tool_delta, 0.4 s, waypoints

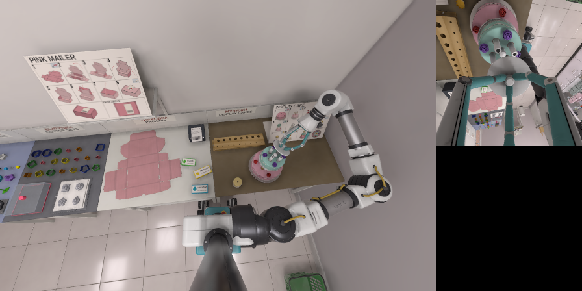R 332 758 345, -41 86 -30, -23 -41 -88, 14, tips 0 -13 198, 13 7 199, -11 7 198. Base. Camera 1109, -1 91 42, 100 1 0

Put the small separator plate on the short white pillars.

R504492527526527481486t500514495i481489492m518490492 B500500500
